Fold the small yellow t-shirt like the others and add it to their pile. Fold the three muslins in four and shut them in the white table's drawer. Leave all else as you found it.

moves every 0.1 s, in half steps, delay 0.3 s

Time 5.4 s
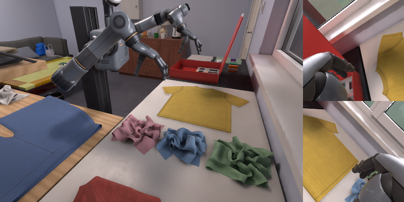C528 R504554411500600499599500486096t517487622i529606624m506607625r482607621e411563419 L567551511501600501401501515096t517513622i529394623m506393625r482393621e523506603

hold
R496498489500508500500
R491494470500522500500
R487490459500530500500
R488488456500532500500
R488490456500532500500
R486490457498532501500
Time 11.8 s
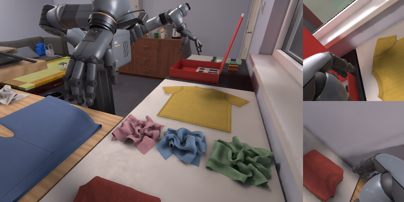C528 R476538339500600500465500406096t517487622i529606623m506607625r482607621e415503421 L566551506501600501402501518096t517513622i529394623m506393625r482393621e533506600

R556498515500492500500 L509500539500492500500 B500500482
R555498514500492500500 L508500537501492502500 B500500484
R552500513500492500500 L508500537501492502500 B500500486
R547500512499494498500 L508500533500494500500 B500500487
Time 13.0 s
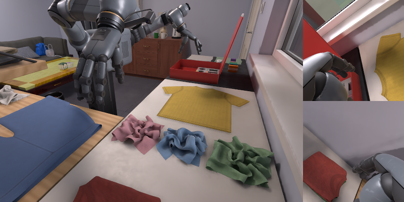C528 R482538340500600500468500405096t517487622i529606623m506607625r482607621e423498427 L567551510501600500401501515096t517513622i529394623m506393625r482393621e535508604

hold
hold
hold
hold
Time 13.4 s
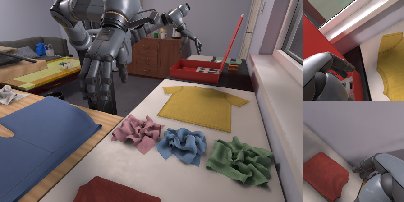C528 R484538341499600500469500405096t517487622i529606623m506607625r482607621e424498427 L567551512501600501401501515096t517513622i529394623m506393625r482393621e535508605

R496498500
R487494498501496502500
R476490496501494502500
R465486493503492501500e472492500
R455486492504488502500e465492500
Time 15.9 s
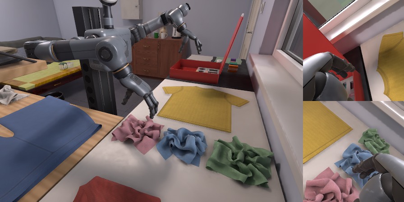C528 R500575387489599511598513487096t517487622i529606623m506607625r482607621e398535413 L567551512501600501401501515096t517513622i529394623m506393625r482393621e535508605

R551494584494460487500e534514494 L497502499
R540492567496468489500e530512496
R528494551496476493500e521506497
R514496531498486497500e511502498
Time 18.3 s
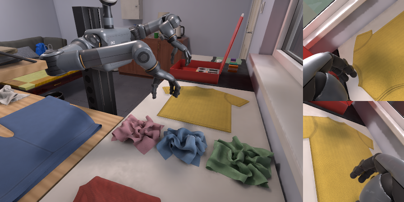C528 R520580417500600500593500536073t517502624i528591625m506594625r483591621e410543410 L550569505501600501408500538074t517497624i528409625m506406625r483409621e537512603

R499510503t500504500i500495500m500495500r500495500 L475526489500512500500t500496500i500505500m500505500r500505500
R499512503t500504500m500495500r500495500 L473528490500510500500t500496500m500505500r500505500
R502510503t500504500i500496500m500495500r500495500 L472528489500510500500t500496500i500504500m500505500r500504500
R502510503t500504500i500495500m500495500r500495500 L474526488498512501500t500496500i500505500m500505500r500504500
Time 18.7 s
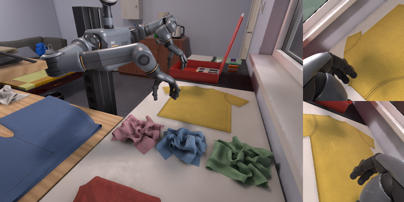C528 R520583417500600500593500536063t517507624i527587625m506587625r484585621e410544411 L545575502500600500411500546063t517493624i527413625m506412625r484415621e539514601

R501510502t500504500i500495500m500495500r500496500 L475526489498512501500t500496500i500505500m500505500r500504500
R499512503t500504500i500495500m500495500r500495500 L473528490500510500500t500496500i500505500m500505500r500505500
R499512503t500505500i500495500m500495500r500496500 L473526490500510500500t500495500i500505500m500505500r500505500
R501512502i500495500m500495500r500495500 L472526489500512500500i500505500m500505500r500505500
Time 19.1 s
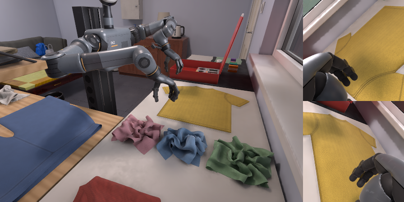C528 R520585418500600500593500536053t517512624i527581625m506581625r485579621e410545411 L539581500500600500415500553053t517488624i527419625m506419625r484421621e540516599

R501510502t499504500i500495500m500495500 L474526488500512500500t499496500i500505500m500505500
R498508501t499504500i500496500 L481520492t499496500i500504500m500504500
Rt500501500i500499500m500499500 Lt500499500i500501500m500501500
Rt501510498i500494499m500497499 Lt501490498i500506499m500503499
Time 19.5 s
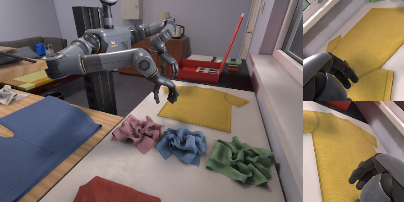C528 R521588418500600500593500536042t517517624i526575625m506575625r485574621e410546411 L533587497500600500420500560042t517483624i526425625m506425625r485426621e542518595

Rt500502500i500499500m500499500 Lt500498500i500501500m500501500
Rt500508499i500495500m500497500 Lm500500501
R502510499t500497501i500502501m500501501 L501510497m500499501e500498493
R501526497i500502500m500501500 L500528496
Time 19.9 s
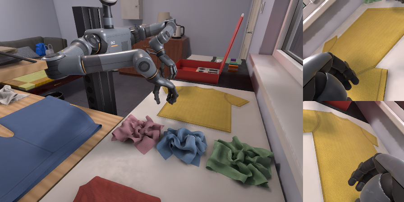C528 R520588418500600500593500536031t517523623i526571624m506572624r485573621e410546411 L532588497500600500421500561031t517477623i526429624m506428624r485427621e542519594

R501538497 L501538495500502500500
R501540497 L500540493
R500540500 L500538493
R499538498 L500538496
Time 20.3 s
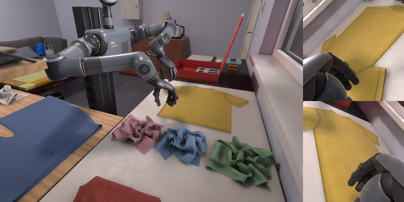C528 R521593418500600500593500536035t517521624i526572625m506572624r485573621e410548411 L532593496500600500421500561035t517479624i526428625m506427625r485427621e543520592

R501526497 L500526496
hold
hold
hold
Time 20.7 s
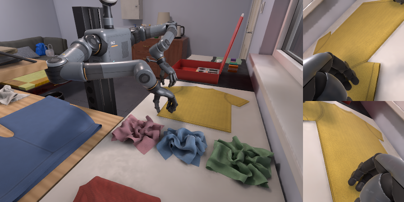C528 R521601417500600500593500536035t517521624i526573625m506573624r485573621e410551411 L532601495500600500421500561035t517479624i526428625m506427625r485427621e544524589

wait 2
R500502500 L500502500
R498504501 L500504500
R498506501 L500506500
R500506500 L500506500
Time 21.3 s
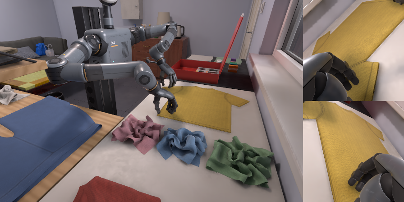C528 R521601417500600500593500536035t517521624i526573625m506573624r485573621e410552411 L532601495500600500421500561035t517479624i526428625m506427625r485427621e544525589

R500508500 L500506500
R500506500 L500506500
R500506500 L498506501
R500506500 L498506501
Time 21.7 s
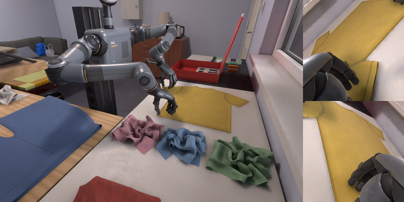C528 R521602417500600500593500536035t517521624i526573625m506573624r485573621e410552412 L532602495500600500421500561035t517479624i526428625m506427625r485427621e544525589

R498506501 L500504500
hold
R500506500
hold
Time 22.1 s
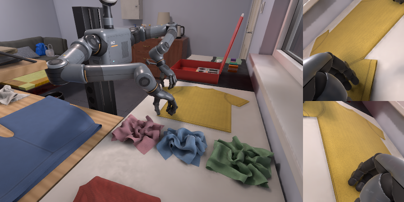C528 R521603417500600500593500536036t517520624i526573625m506573624r485573621e410553412 L532603495500600500421500561035t517479624i526428625m506427625r485427621e545526589

Rt500501499
hold
L500502500
Rm500501501 L500506500
R500508500 L500508500
L500508500
Rt500500501 L500508500
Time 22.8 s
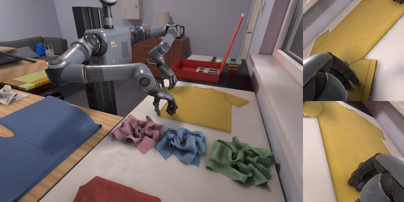C528 R521603417500600500593500536035t517521623i526572624m506572624r485573621e410553412 L532604495500600500421500562035t517479624i526428625m506427625r485427621e545526588

Ri500501501
Li500499500
hold
Ri500501500
Rt500502500i500499500m500499500r500499500 Lt500498500i500500501m500501500r500501500
Rr500498500 Lt500495499i500502500r501506500
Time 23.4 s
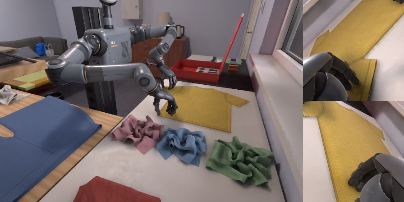C528 R521603417501600500593499536034t517521624i526572625m506572625r485573621e410553412 L532604495501600500421501561035t517479624i526428625m506428625r485427621e545526588

R500508500i500498500r500499500 L502506499t501488498i500505499m500503499
R503508501t500507499i500495499m500498500r501494500 L503506498t502479494i499511497m500506498r500505500
Rt501517496i499490498m500495499r501493500 L503506498t503474492i499515496m500508498r500503500
R503508501t503529491i499484495m500492497 L502506499t503475490i499516495m500509498r500503500
R503508501t504532488i498481494m500490497r500496500 L502506499t502485494i499511497m500507499r500503500
Rm500492498r500497500 L502504499t501490496m500506499r500504500
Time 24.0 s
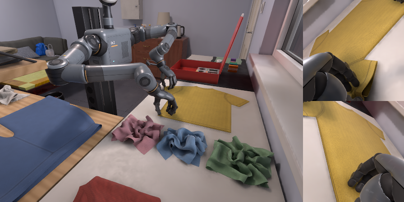C528 R521603417500600500593500536024t517528623i525567624m506569624r486567621e411553412 L533605494501600500421501561007t518459619i525438622m506433623r486433621e545527588

R502504499t502513495i499489497m500494499r500496500 L501504497t501494498i499507498m500503500r500504500
R503506501m500494499r500496500 L502506496t501495499i499507498m500503500r500504500
R503508501t501509496i499490497r500496500 L505506497t500497500i499506499r500503500
R503508501t501509497i499490497m500495499r500496500 Lt501496499i499507499m500502500r500503500
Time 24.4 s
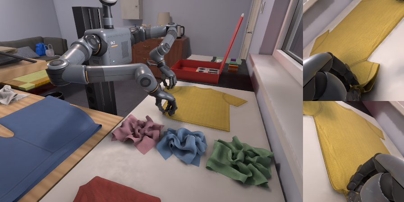C528 R522603418501600500593499536000t518544619i525560623m506562622r486562621e411553412 L533605494501600500421501562000t518454618i525440622m506440622r486438621e545527588

R504508500t501507498i499491498 L505508497t501495499m500502500
R505510501t501511496i499489497m500495499r500498500 L506508499t502490496i499509497m500504499r500502500
R505510501t501512495i499489496m500494498r500498500 L506508499t502489496i499509497r500502500
Rt502520491i499485494m500492497 L506506499t503479490i499515494m500506498
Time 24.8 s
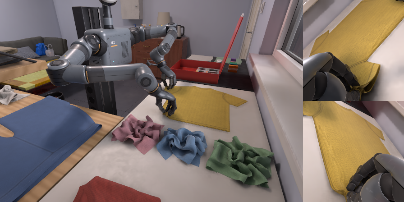C528 R522603418501600500593499536000t518543620i525558623m506561623r486558621e412554412 L533605493501600500421501562000t518456619i525442623m506441622r486442621e545527588

R504510500t503521490 L506506499t504478489i499516494m500506498
Rt503524488i499483493m500491497r500499500 L506508499t504478488i499517493m500507498r500501500
R503508501t503525487i499482492r500499500 L505508497t504477488i499518493r500502500
R505508501m500490496r500498500 L505508497m500507497
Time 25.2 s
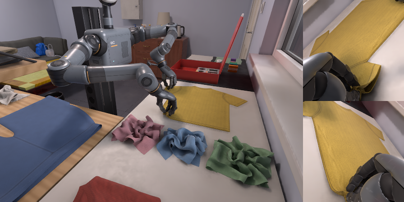C528 R523603418501600500593499536000t518543620i524557624m506560623r487556621e413554412 L534604493501600500421501562000t517455619i525442623m506443622r487443621e545527588

R505510501i498481492 L505506497m500507497
Rm500490496 L506508499t505476487i498519492m500508497r500501500
Rt503526487 Lr500501500
R503508501i498480491r500499500 L504506500
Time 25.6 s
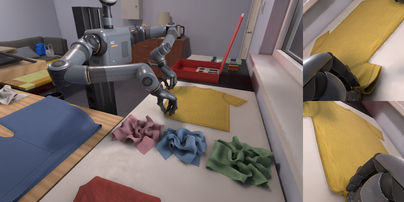C528 R524603418501600500593499536000t518543620i524558624m506559624r487554621e413554412 L534604493500600500421501562000t516455620i524442624m506444623r487445621e545527587

Rt504526486m500489495 Lt505475487r500501500
Rt504527486r500499500
R500510500 Lr500501500
Ri498479491 Lm500508496
Li498520491
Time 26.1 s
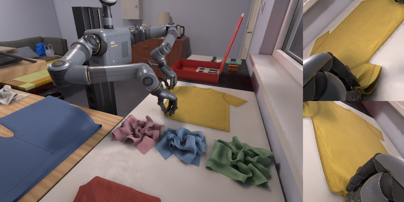C528 R524603418501600500593499536000t518543621i524558624m506559624r487553621e413554412 L535604493500600500421501562000t516455620i524442624m506444623r487447621e545527587

Rr500499500 Lm500509496
hold
Rm500488495
R502506499 L506498499
R502502499499500503500 L510486497
R502496499t504528485i498478490 L511476496t505475486
R502492499 L510472497
R503490498502500503500r500499500 L513468494
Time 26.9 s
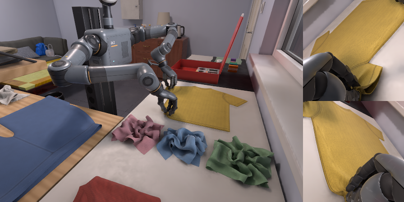C528 R524603418500600500593500536000t518543621i524558625m506558624r487552621e414554412 L536603492500600500421500561000t516454620i525442624m506444623r487447621e545526588

R507490496502500508500m500490496 L519466493
R510492494502500508500 L523468491
R511492496502500508500 L524468490
R511490496503500510500i498477489m500490495r500499500 L529466490501500502500
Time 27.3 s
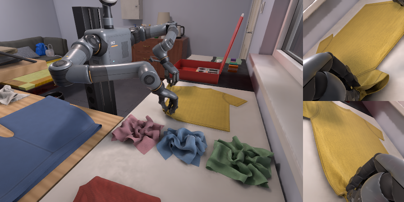C528 R525601418497600501593502536000t518547620i524558625m506556624r487551621e416554411 L539596491500600500421500561000t516454620i525442624m506444623r487447621e544523589

R513492494504500511500 L535466488501500506500
R515492491504500511500 L540466485502500508500
R516492492503500510500 L543468486504498507500
R516494492503500510500 L544474483504498507500
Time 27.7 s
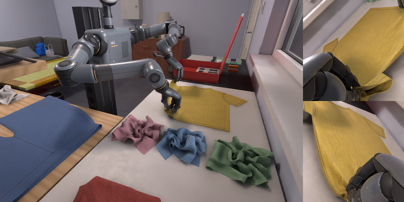C528 R527599417490599504593508536000t518547620i524558625m506556624r487550621e422554412 L545589489498600501421498561000t516454620i525442624m506444623r487447621e544521590

R516496492504500511500 L544482480501500506500
R516496492504500511500 L546488479501500506500
R516496492503500510500 L545490482501500506500
R510496494501500506500 L529494487
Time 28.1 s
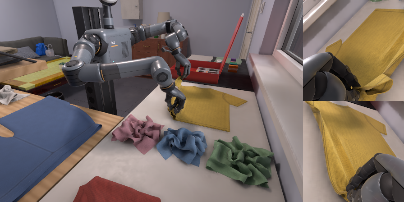C528 R530598415482598508592514537000t518547620i524558625m506556624r487550621e430554412 L554583485493600503421492561000t516454620i525442624m506444623r487447621e544521587

R503498498 L511498496
L500498500500500500500
R500500500
L500500500
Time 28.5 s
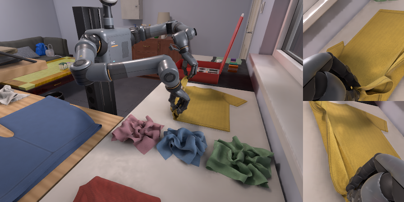C528 R533597414477597510591518537000t518547620i524558625m506556624r487550621e435553413 L561582482490599504421489561000t516454620i525442624m506444623r487447621e544522584

hold
hold
R507494491504496507500 L518504491501500502500
R516490484508492514500 L537506485
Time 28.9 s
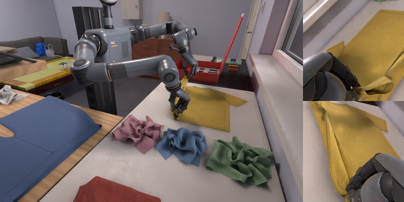C528 R533597414477597509591518537000t518547620i524558625m506556624r487550621e435554413 L561581482490599504421489561000t516454620i525442624m506444623r487447621e544522584

R522490482511490514500 L545510482502500503500
R522490482511490514500 L544512483502502503500
R518494480508490514500 L542518484502500503500
R517500482507490512500 L540524485502500503500
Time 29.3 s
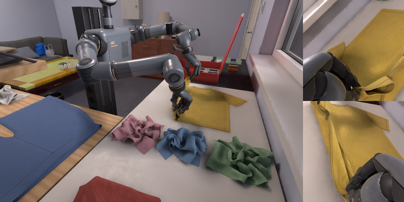C528 R535595411469594514588522543000t518547620i524558625m506556624r487550621e445552416 L567583480488599505421487561000t516454620i525442624m506444623r487447621e545524581

R519504481509490511500 L540530485502500503500
R517504482508490509500 L540534485
R510502489504492507500 L535536488
R501500495502496503500 L527534491498500501500
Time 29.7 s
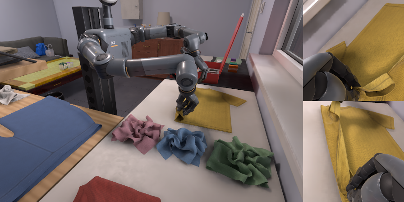C528 R539595407460590518582526552000t518547620i524558625m506556624r487550621e462548424 L576587476485599508422483561000t516454620i525442624m506444623r487447621e546528574

L513520494
hold
L499498498
R499500498
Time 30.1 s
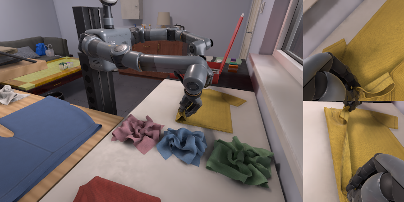C528 R541595407456588520579527556000t518547620i524558625m506556624r487550621e474542435 L582594474484598507422483561000t516454620i525442624m506444623r487447621e546533570

hold
L501500502
hold
R500500500
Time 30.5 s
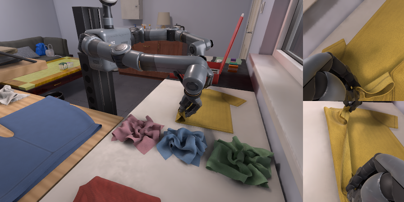C528 R540595406456588519579527555000t518547620i524558625m506556624r487550621e475542435 L582594474484598507422483561000t516454620i525442624m506444623r487447621e546532570

R504502500496508498500 L502502499
R504504500492516498500
R499506498490520499500 L502504499
R502504499489524497500 L502504496
R505502501488526496500 L505506501
